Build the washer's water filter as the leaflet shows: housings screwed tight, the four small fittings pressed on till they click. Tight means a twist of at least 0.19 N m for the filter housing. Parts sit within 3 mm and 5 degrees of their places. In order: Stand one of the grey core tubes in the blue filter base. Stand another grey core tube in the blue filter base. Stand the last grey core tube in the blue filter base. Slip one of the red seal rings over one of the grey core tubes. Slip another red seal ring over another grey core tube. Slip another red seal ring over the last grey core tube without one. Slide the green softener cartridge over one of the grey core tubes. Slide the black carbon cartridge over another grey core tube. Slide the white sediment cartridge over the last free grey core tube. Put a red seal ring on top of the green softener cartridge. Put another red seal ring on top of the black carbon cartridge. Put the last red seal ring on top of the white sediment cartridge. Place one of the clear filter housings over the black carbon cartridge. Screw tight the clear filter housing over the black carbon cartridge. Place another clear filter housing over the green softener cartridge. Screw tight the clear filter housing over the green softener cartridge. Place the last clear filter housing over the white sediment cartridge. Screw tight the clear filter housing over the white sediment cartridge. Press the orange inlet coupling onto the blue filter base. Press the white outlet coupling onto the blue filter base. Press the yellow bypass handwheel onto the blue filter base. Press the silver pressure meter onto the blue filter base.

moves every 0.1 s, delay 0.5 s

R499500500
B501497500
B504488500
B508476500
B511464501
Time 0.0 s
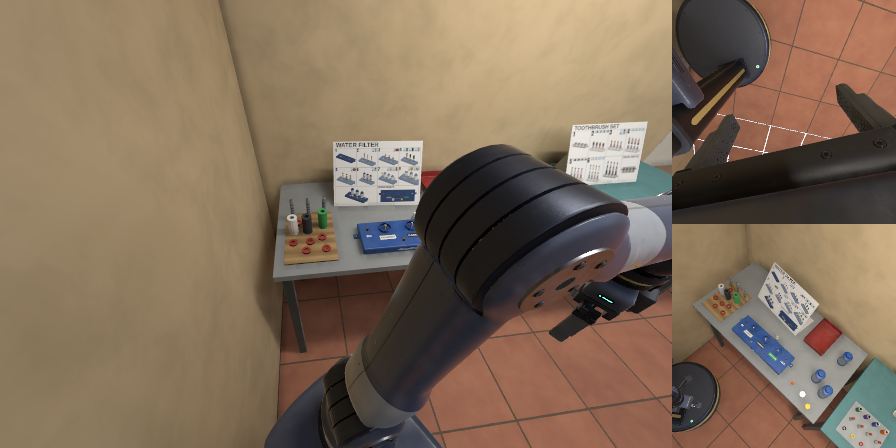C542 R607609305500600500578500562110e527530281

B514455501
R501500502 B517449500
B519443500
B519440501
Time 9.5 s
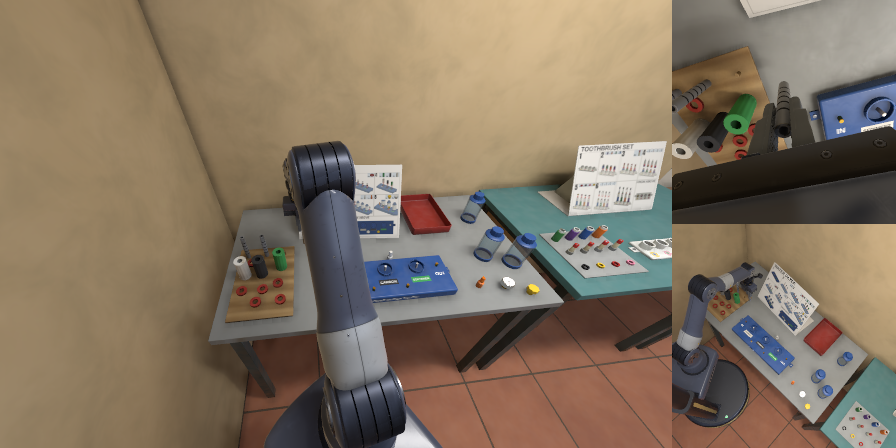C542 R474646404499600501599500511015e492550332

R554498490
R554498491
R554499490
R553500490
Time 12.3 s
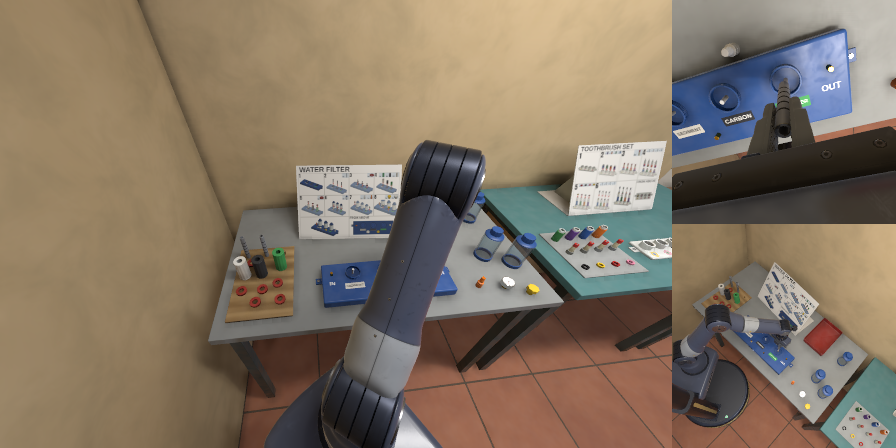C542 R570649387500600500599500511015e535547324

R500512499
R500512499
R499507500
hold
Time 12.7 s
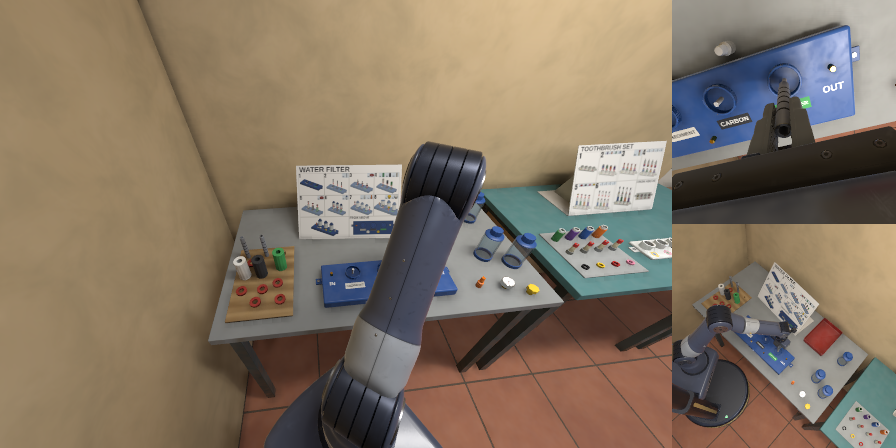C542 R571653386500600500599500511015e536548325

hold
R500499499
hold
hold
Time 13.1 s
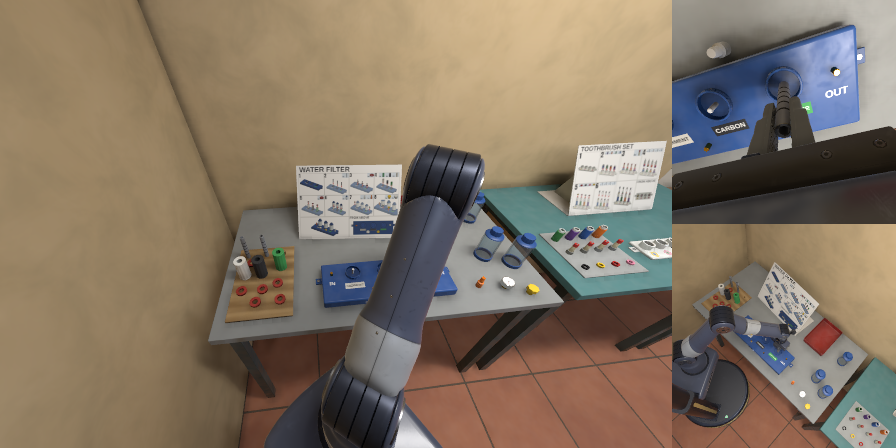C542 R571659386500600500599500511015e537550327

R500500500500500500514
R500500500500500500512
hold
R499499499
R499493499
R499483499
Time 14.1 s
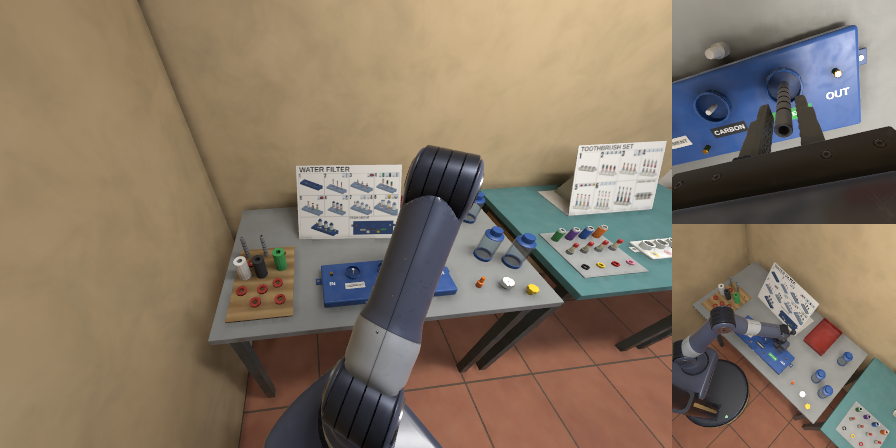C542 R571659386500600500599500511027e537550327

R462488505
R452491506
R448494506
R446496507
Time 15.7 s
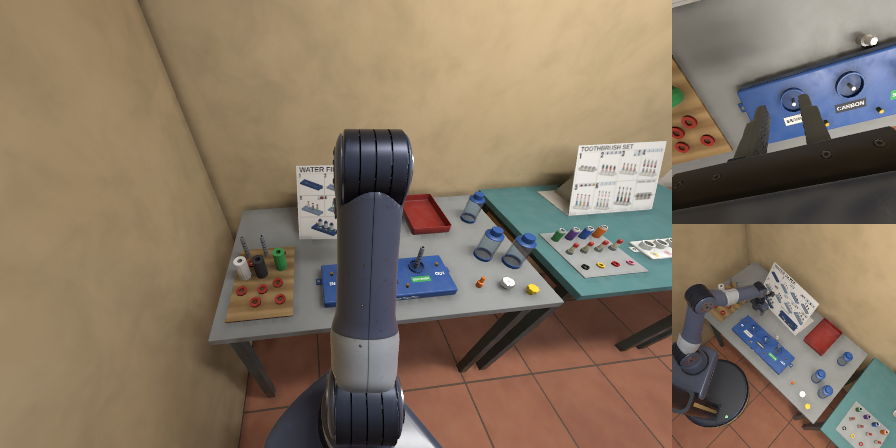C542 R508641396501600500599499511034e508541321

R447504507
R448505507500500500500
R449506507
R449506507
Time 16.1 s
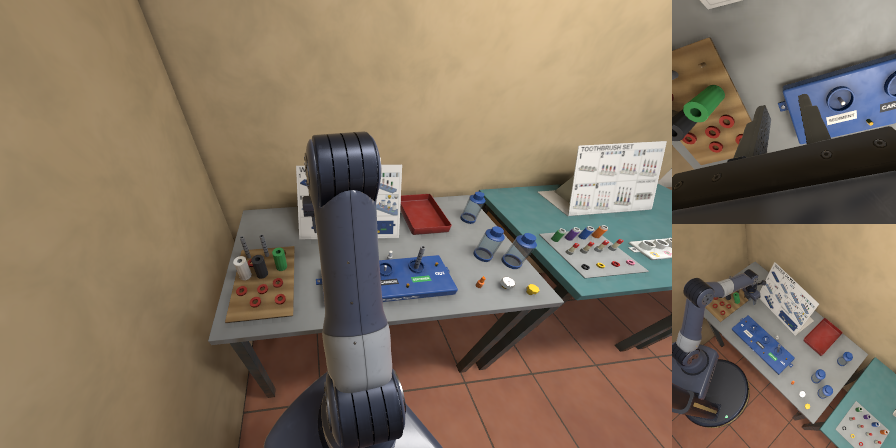C542 R484642399500600500599499511034e499544325

R450508507
R451510506
R461512505
R475512503
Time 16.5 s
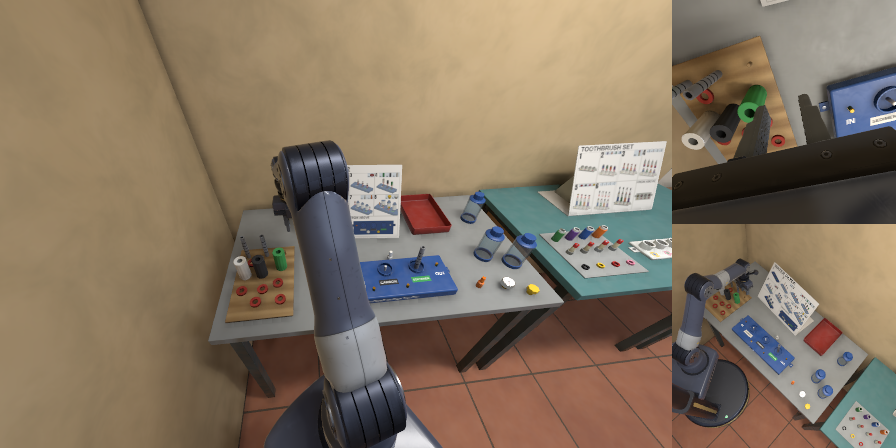C542 R461644403501600500599499511034e488550330

R487509502
hold
hold
R501499499
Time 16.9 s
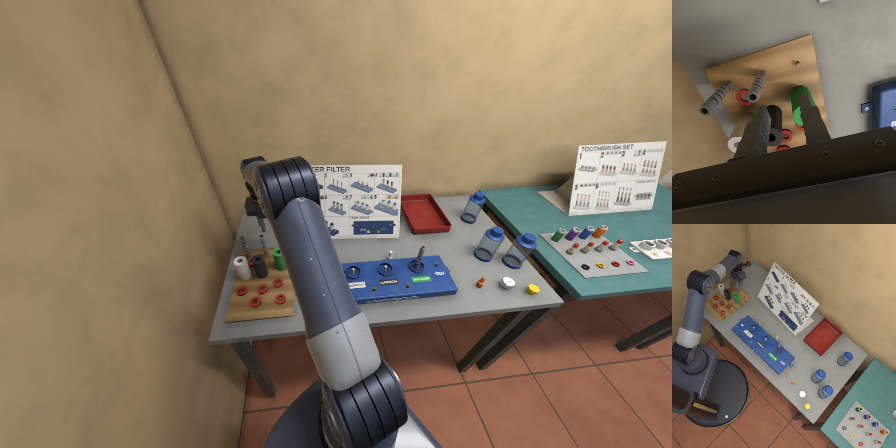C542 R439648406501600500599499511034e476560336

hold
hold
hold
R502499499
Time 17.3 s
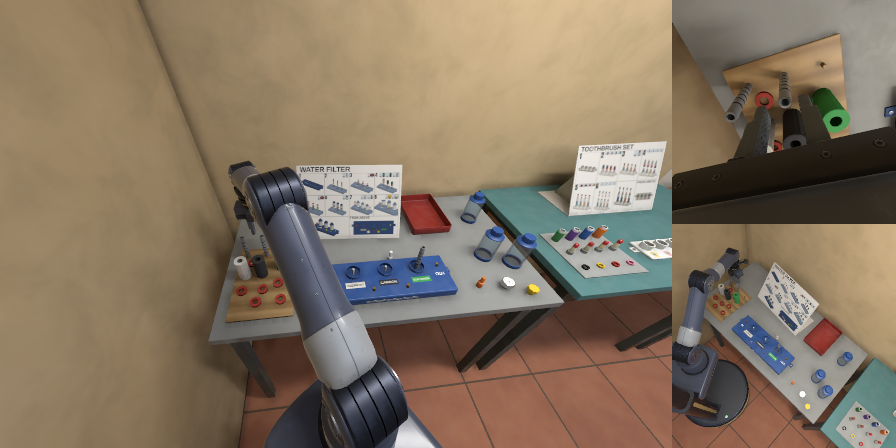C542 R431652407501600500599499511034e471565338

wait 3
R501507499
R501516499500501501500
R501523499
R501524500500500500500
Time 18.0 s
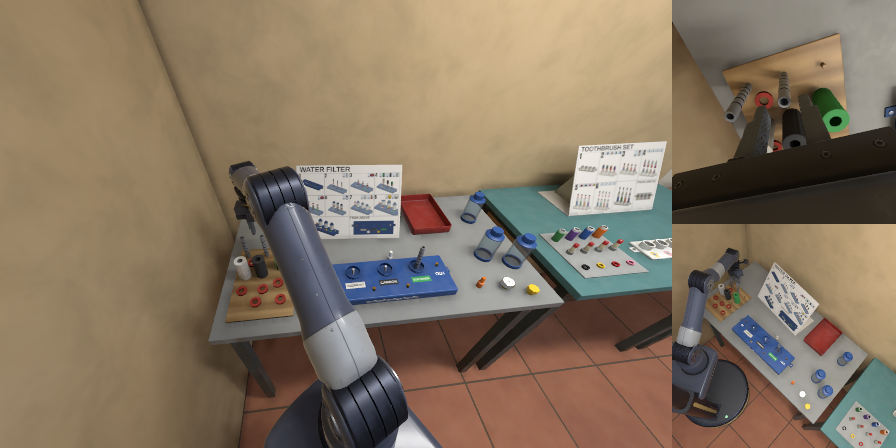C542 R431652407500600500599500511034e472565338

R501522500
R501516499
R501508499
hold
hold
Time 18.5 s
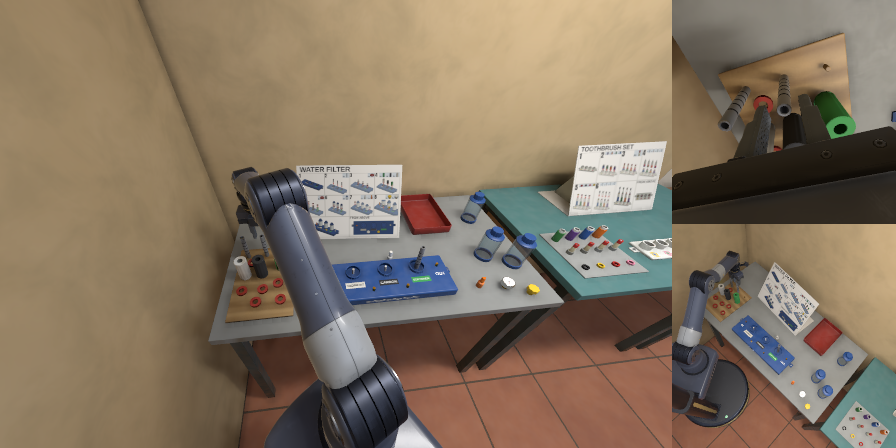C542 R432658407500600500599500510034e471567339

R501499499500500500466
hold
hold
hold
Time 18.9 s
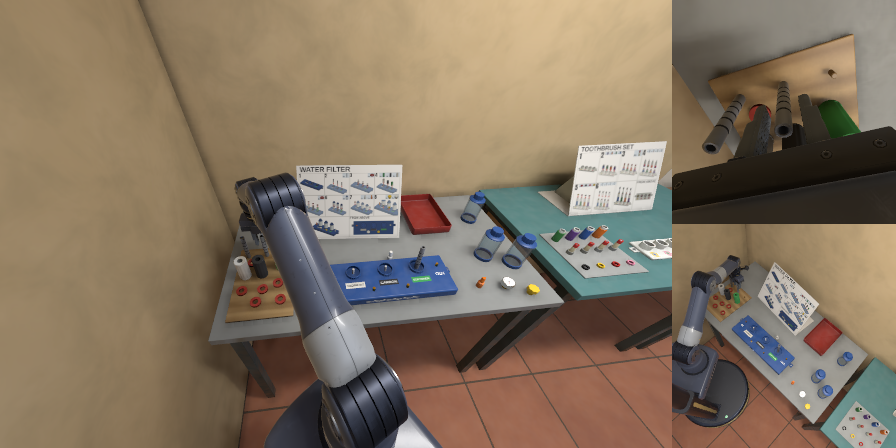C542 R432666407500600500599500511034e470570341

hold
hold
hold
hold
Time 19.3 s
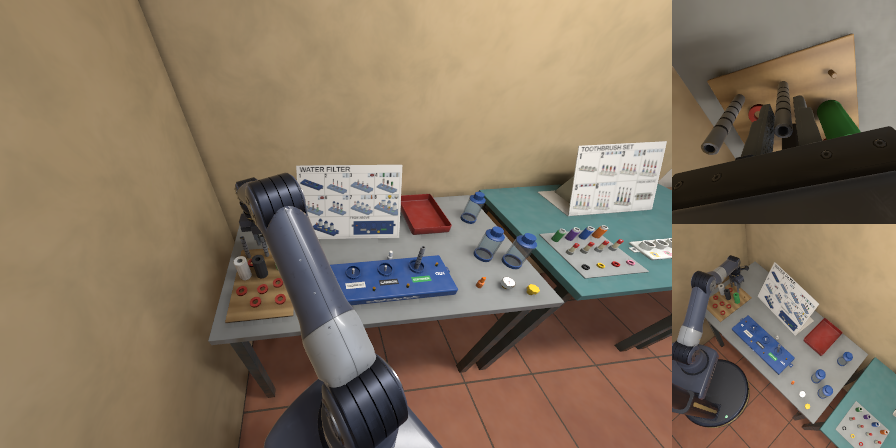C542 R432666407500600500599500511019e470570341

R500489500
R501476500
R503462499
R507454498
R517453496
R528458494
R539467491
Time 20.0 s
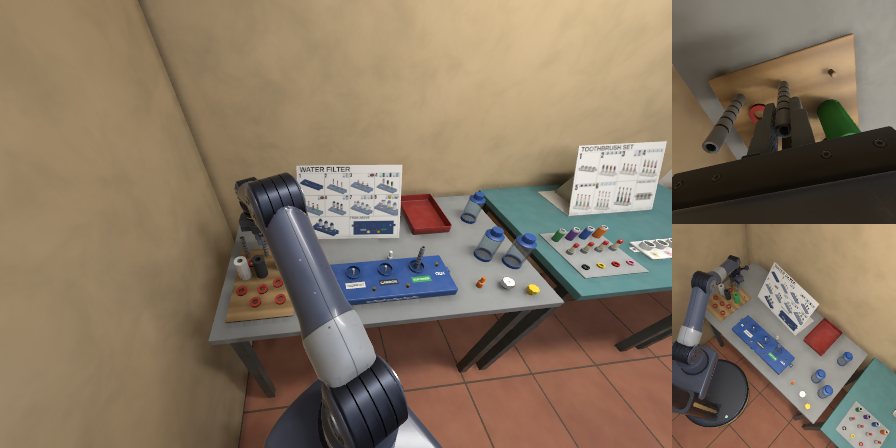C542 R432664407500600500599500511015e470569340

R546475489
R550483489
R551489489
R552493489
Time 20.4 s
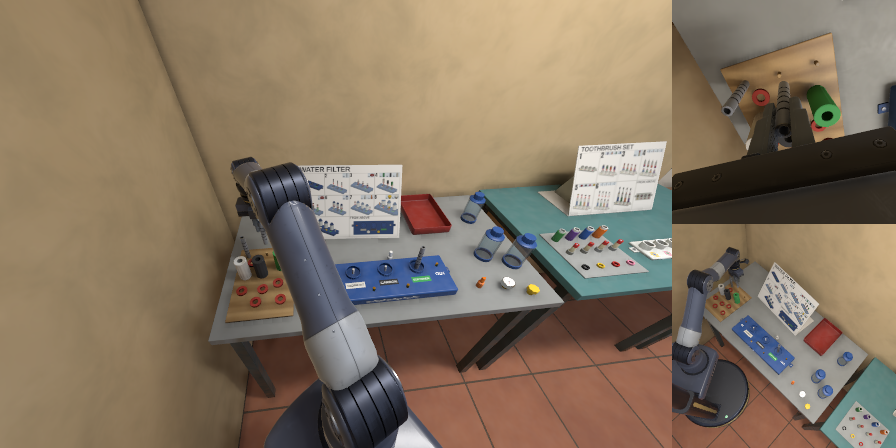C542 R435646406500600500599500511015e475561336

R552496488
R552499488
R553501488
R553503489
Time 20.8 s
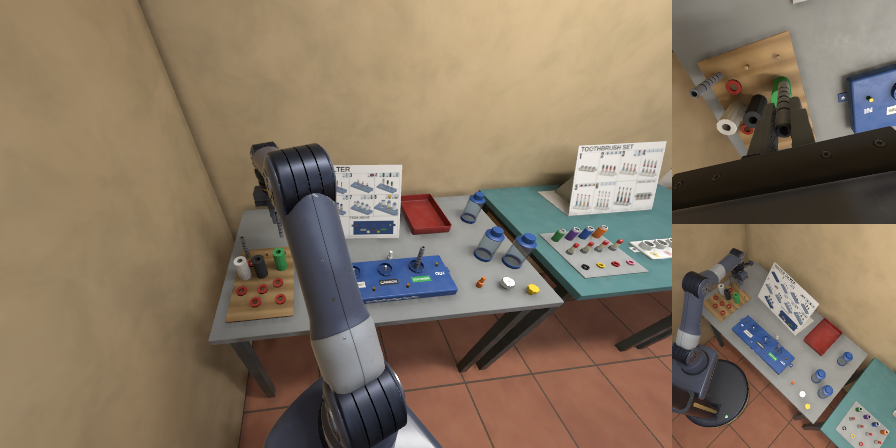C542 R454635402500600500599500511015e486549328

R552504489
R551506489
R551508488
R551509488
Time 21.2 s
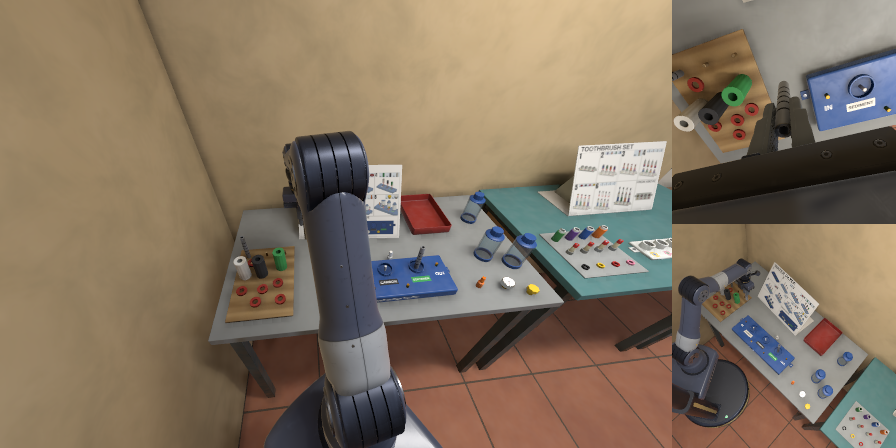C542 R477633397500600500599500511015e497542321

R551510489
R550511489
R550513489
R547515490
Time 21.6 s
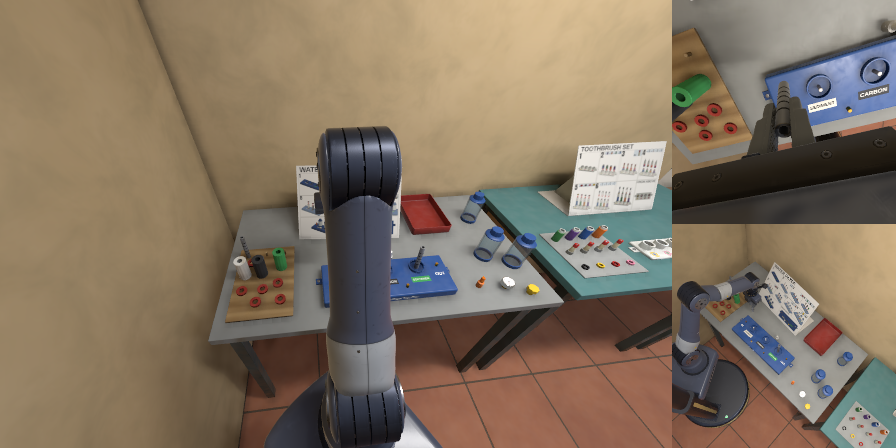C542 R500635392500600500599500511015e505538317

R543516491
R531515493
R519512495
R508507498
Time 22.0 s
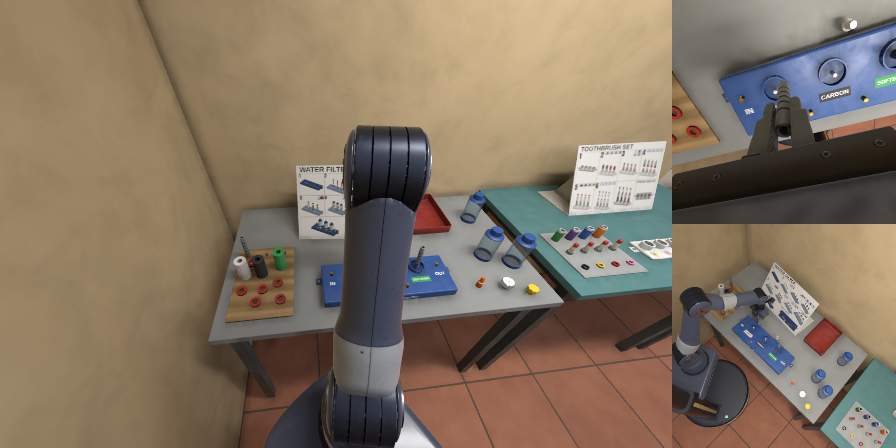C542 R522640387500600500599500511015e513538315

R502502499
hold
hold
hold
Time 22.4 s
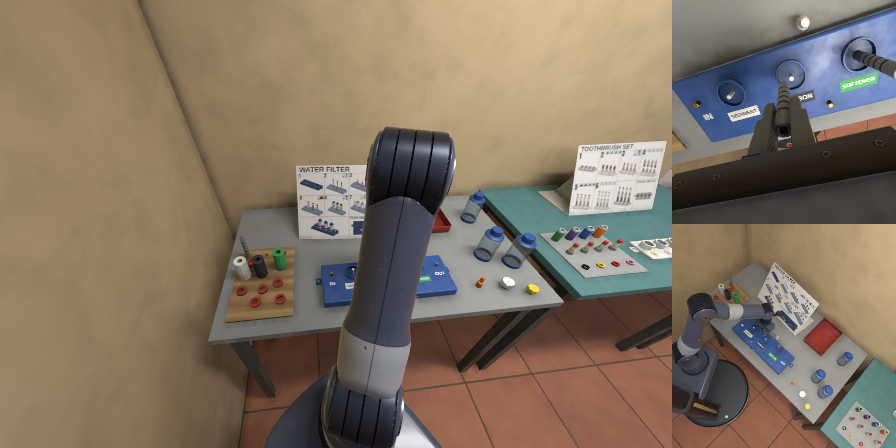C542 R540647383500600500599500511015e521539317

hold
R499499500
hold
R499500500
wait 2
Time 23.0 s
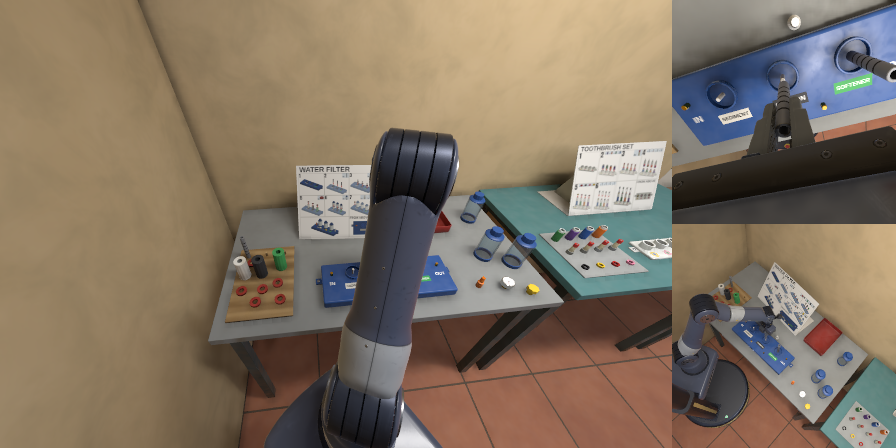C542 R542649383500600500599500511015e522540318

hold
R500505500
R500511500
R500511500
R500509500
R500510500
R500512500
R500512499
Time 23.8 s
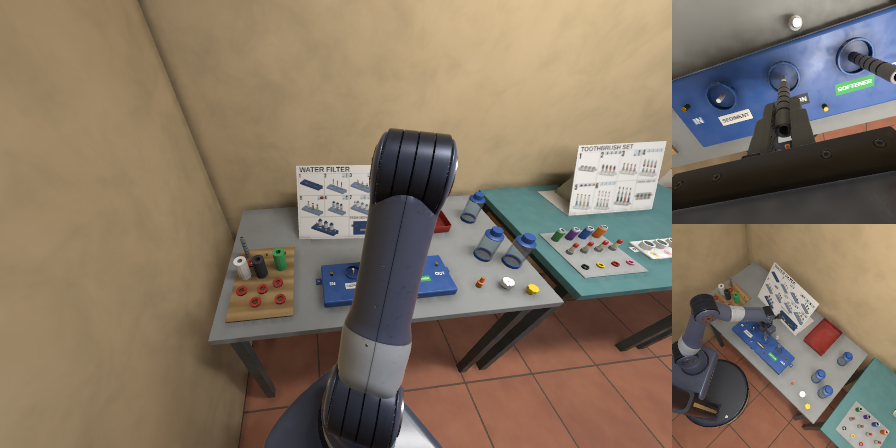C542 R542650383500600500599500511015e522540319

R500511499
R500507499
hold
hold
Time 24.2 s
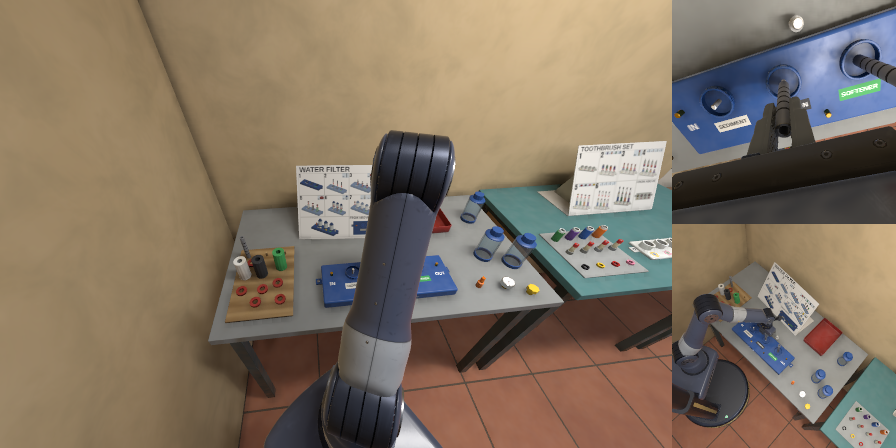C542 R542655383500600500599500511015e523542321

hold
R500499500500500500514
R500499500500500500512
hold
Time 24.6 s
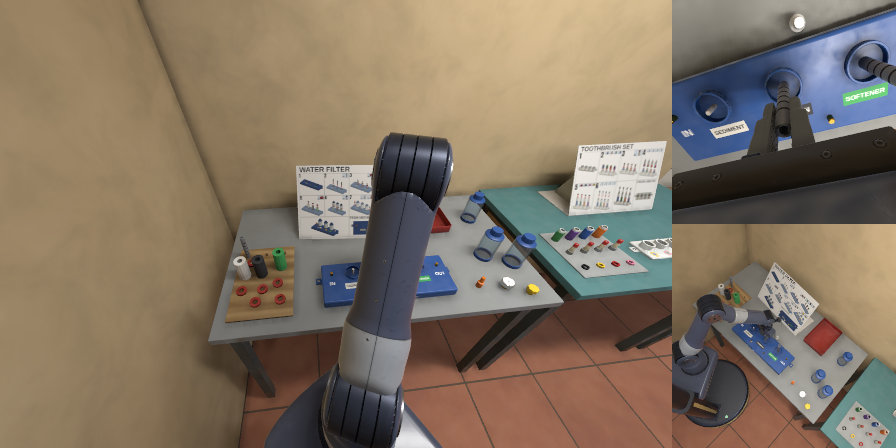C542 R542659383500600500599500511015e523543324

R499500499
R499494499
R500483500
R500473500
R498468499
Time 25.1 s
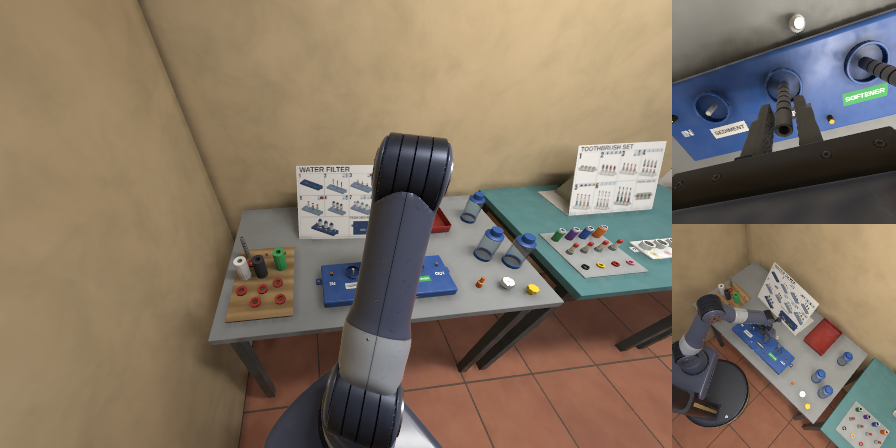C542 R542659383500600500599500511029e523544324

R489471501500500500507
R475479504
R461487506
R452491507
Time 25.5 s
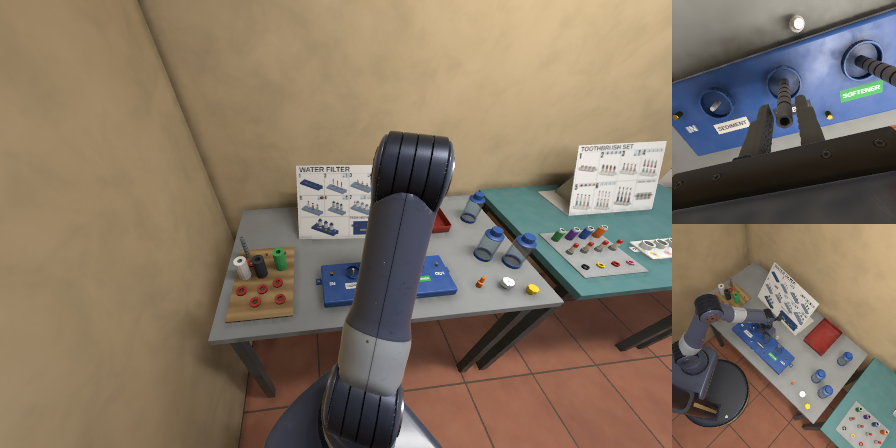C542 R542654383500600500599500511027e523542322

R448494508
R447496508
R447498508
R447499509
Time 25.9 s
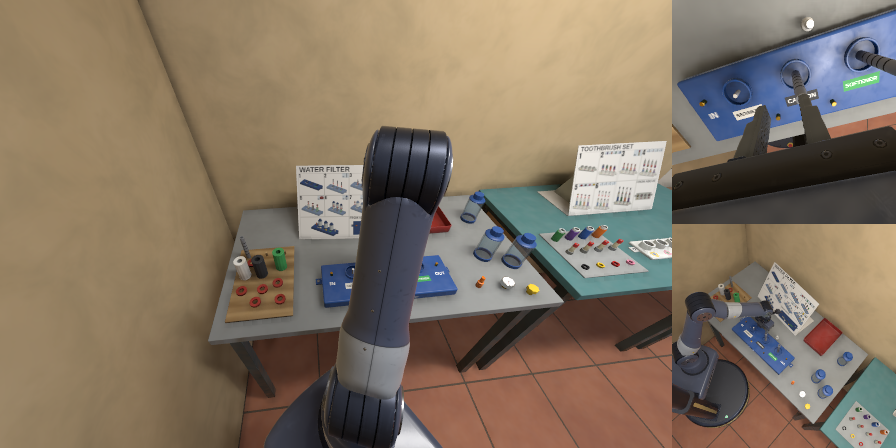C542 R534643385500600500599500511034e519538316

R447499509
R448499508
R447500508
R447501508
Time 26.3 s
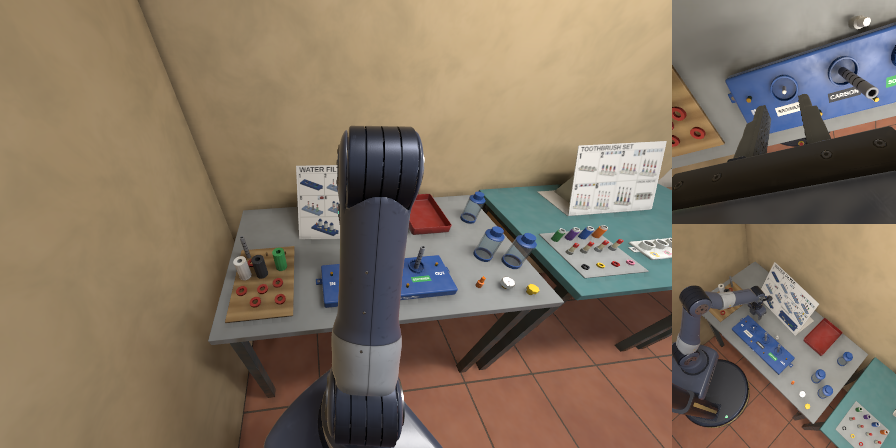C542 R512641388501600500599499511034e511538316

R447502508
R447502508
R448503509
R448504509
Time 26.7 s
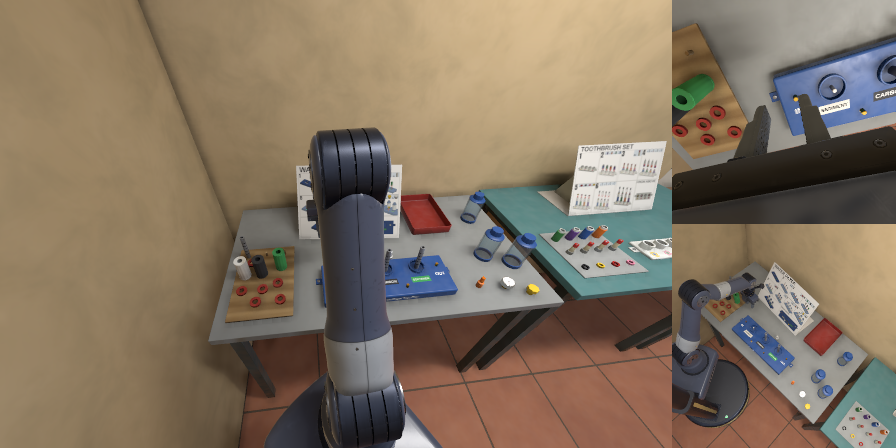C542 R488641392501600500599499511034e502540319

R448504508
R447504508
R448505508
R448507508
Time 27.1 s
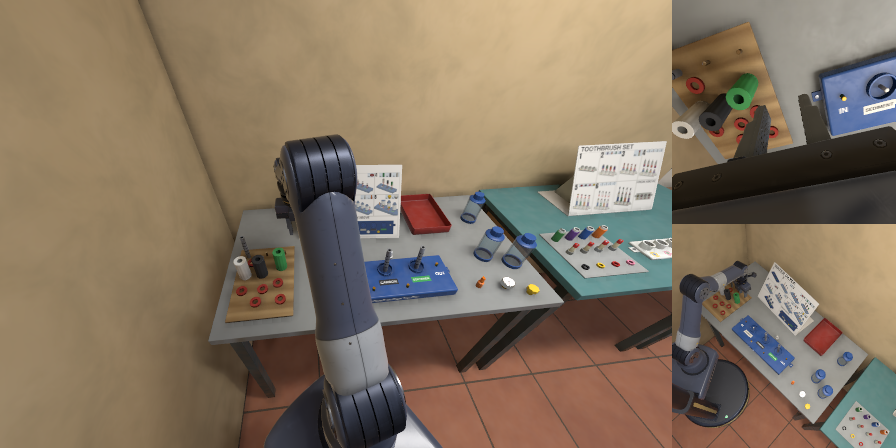C542 R464642396501600500599499511034e492545324

R450509508
R452511508
R461512506
R475512504
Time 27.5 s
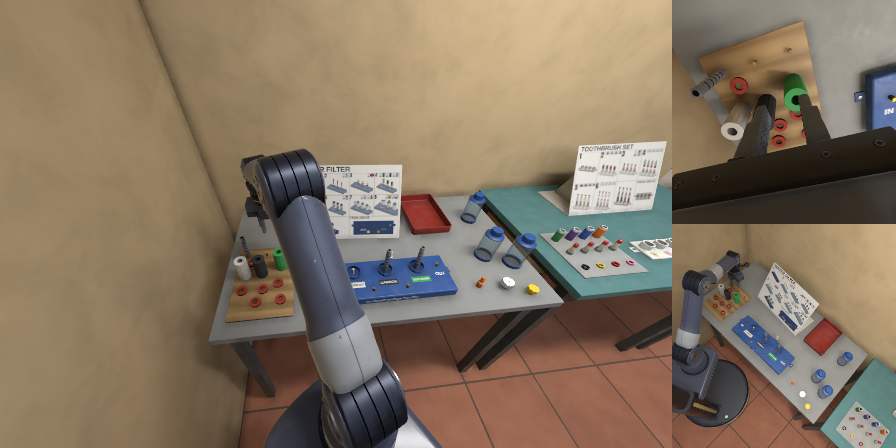C542 R441644401500600500599500511034e480553330

R487509502
hold
hold
hold
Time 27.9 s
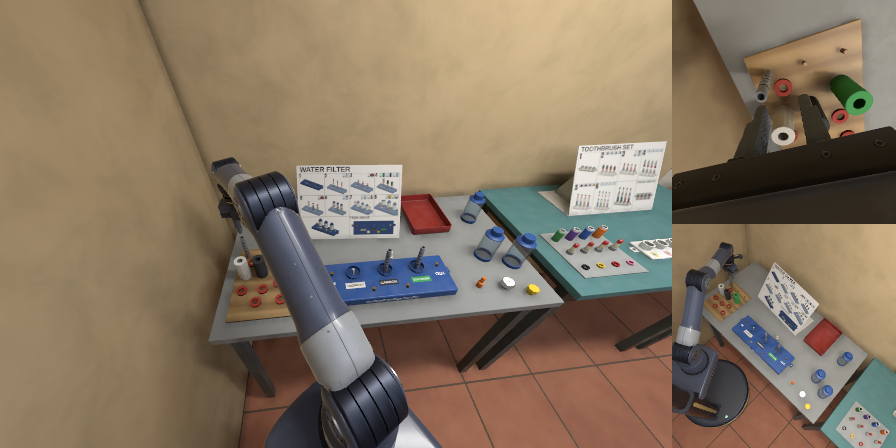C542 R419649404500600500599500510034e467566336

hold
hold
R502499499
hold
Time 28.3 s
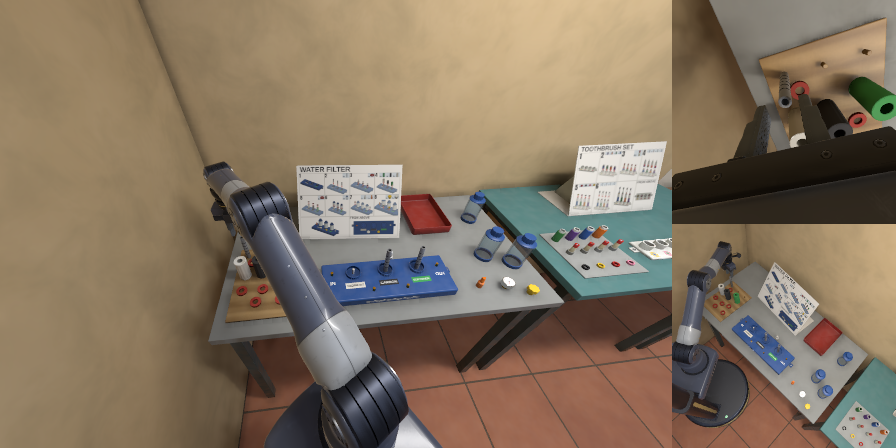C542 R414652405500600500599500511034e462573338

hold
hold
R501508500
R501517499
R501523499
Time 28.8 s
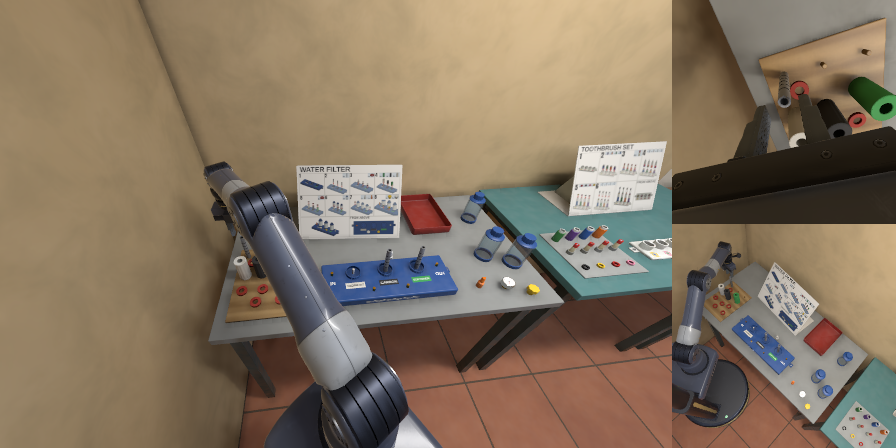C542 R414652405500600500599500511034e463573338

R500524499
R501522499
R501516500
R501508500
hold
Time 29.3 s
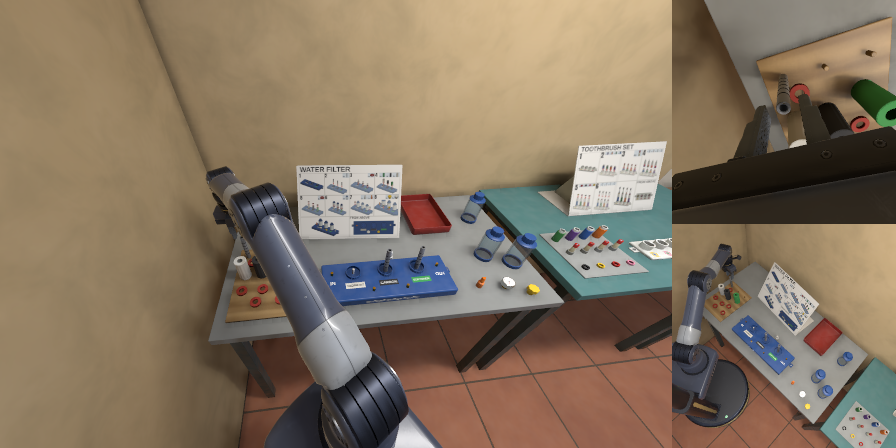C542 R414657405500600500599500511034e462574339

hold
R501499499500500500466
hold
hold
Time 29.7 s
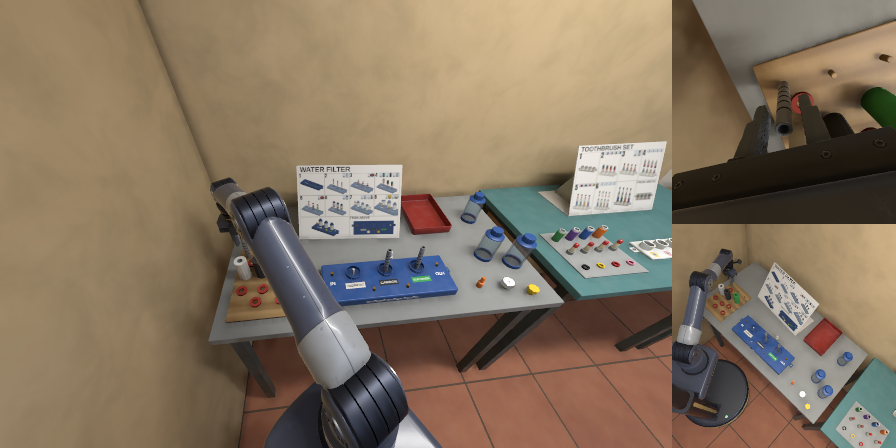C542 R414666405500600500599500511034e461578340

hold
hold
hold
hold
hold
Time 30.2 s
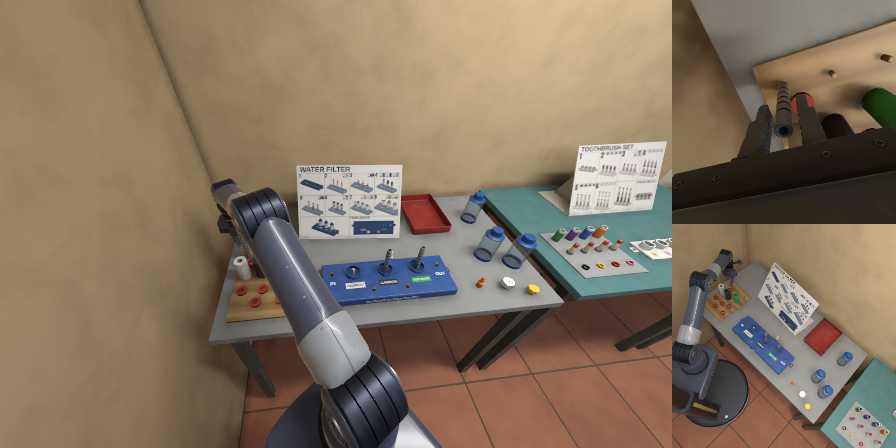C542 R414666405500600500599500511024e461578340

R501488500
R501476500
R504464499
R509458498
R522459494
R535465491
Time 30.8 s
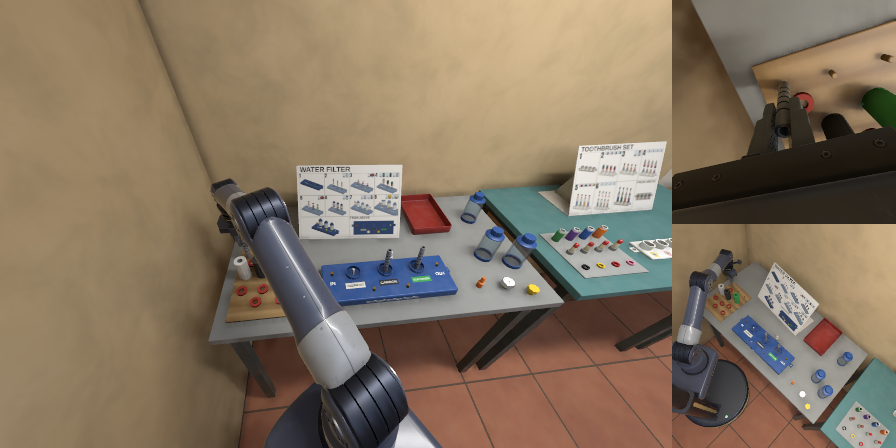C542 R414666405500600500599500511015e461578340

R544471489
R548478488
R550484487
R551487487
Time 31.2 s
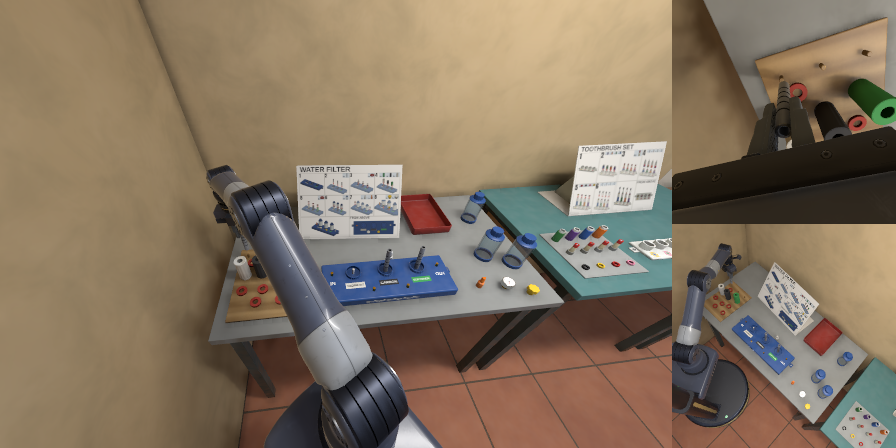C542 R416652405500600500599500511015e464571338

R553490487
R553493487
R552495487
R552497486
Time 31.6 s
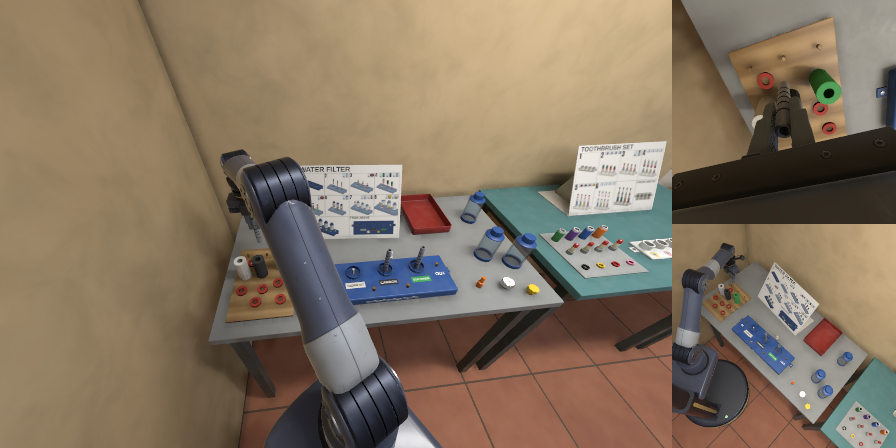C542 R433639400500600500599500511015e475555331

R552499486
R552501487
R553503487
R553505487
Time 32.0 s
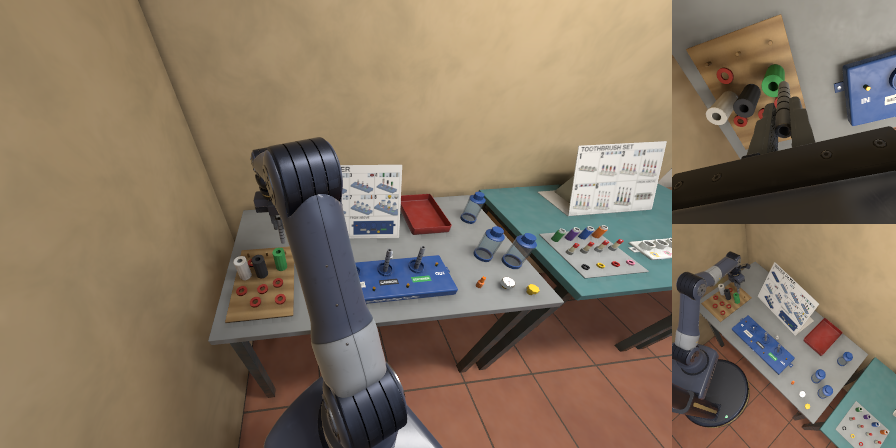C542 R456635395500600500599500511015e488544323

R551508487
R550512488
R546517489
R539521490
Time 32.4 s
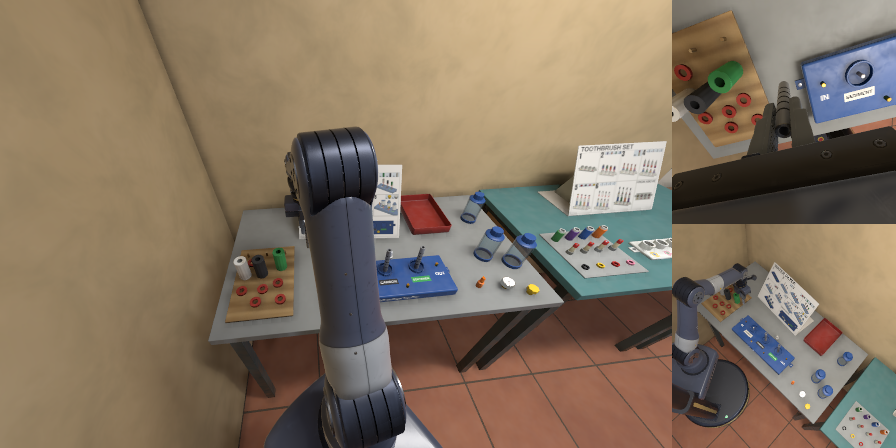C542 R479635389500600500599500511015e498538316

R526522493
R513518497
R505510499
R501503499
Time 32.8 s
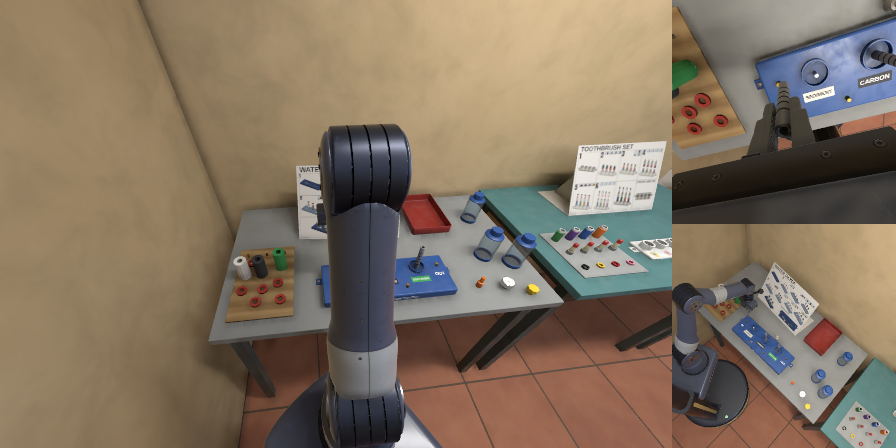C542 R502639383500600500599500511015e506536311

R500500499
hold
hold
hold
